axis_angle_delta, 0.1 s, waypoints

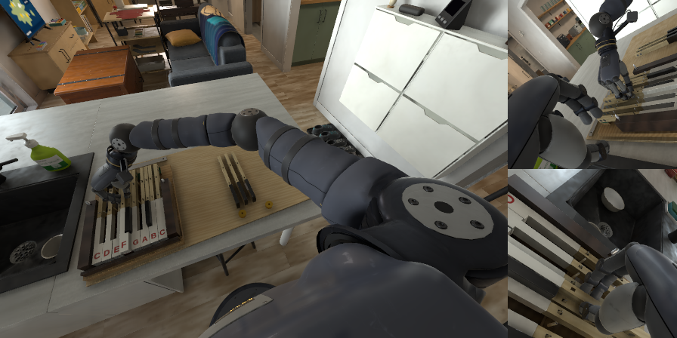R 580 138 985, 1 3 -100, 18 98 3, 7, tips 14 36 124, 24 58 125, 6 57 125, -10 43 55, -22 42 50. L 520 382 1132, 16 -41 -90, -32 84 -44, 27, tips 15 -26 124, 24 -68 125, 6 -68 125, -10 -40 66, -21 -39 60. Base. Camera 113 -41 1496, 51 -34 -79, -55 -83 0

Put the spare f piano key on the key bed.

right position: 0.0 0.0 -0.1; gripper: 0.0; thumb: 0.0 0.3 -0.1; index: 0.0 -0.1 0.0; middle: 0.0 -0.2 -0.1; ring: 0.0 -0.1 0.0; little: 0.1 0.0 0.0
left position: 0.0 -0.1 0.0; thumb: 0.0 0.0 0.0; index: 0.0 0.0 0.0; middle: 0.0 0.0 0.0; ring: 0.0 0.0 0.0; little: 0.0 0.0 0.0
base: 0.0 0.0 0.0
